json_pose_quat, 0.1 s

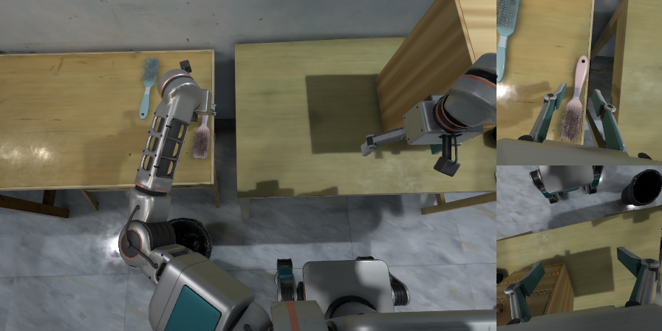R 495 2 1027, 0 0 -100, 0 100 0, 144. L 712 478 816, 31 -4 -95, -12 -99 0, 58. Camera 294 346 1649, 27 -1 -96, -3 -100 0
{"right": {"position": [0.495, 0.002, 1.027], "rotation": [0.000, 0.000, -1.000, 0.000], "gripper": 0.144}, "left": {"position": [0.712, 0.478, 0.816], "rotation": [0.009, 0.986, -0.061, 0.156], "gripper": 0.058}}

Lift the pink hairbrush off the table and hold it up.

{"left": {"position": [0.712, 0.479, 0.796], "gripper": 0.044}}
